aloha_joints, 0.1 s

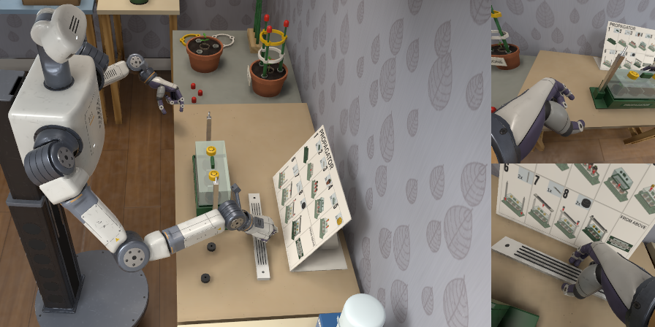R joints 32 12 -36 73 26 -53 31, 640 -49 804, -3 31 -95, 100 10 0, 46, tips 15 15 125, 23 76 125, 7 77 125, -10 40 66, -21 40 59. L joints -38 19 52 118 87 -69 0, 299 421 921, 24 -66 -71, -94 -34 0, 33, tips 15 -14 124, 15 -80 125, 6 -44 75, -10 -40 66, -21 -39 60. Torso joints 758. Camera 522 -1214 2295, 3 71 -71, 100 2 7
[-0.657, 0.328, 0.907, 2.059, 1.514, -1.203, 0.003, 0.34, 0.015, -0.014, 0.124, 0.015, -0.080, 0.125, 0.006, -0.044, 0.075, -0.010, -0.040, 0.066, -0.021, -0.039, 0.060, 0.555, 0.210, -0.635, 1.275, 0.450, -0.921, 0.533, 0.48, 0.015, 0.015, 0.125, 0.023, 0.076, 0.125, 0.007, 0.077, 0.125, -0.010, 0.040, 0.066, -0.021, 0.040, 0.059, 0.758]

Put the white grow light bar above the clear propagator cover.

[-0.658, 0.328, 0.908, 2.059, 1.514, -1.203, 0.002, 0.34, 0.015, -0.014, 0.124, 0.015, -0.079, 0.126, 0.006, -0.044, 0.075, -0.010, -0.040, 0.066, -0.022, -0.039, 0.059, 0.552, 0.206, -0.636, 1.259, 0.447, -0.903, 0.529, 0.23, 0.015, 0.025, 0.125, 0.023, 0.069, 0.125, 0.007, 0.070, 0.125, -0.010, 0.040, 0.066, -0.021, 0.040, 0.059, 0.758]
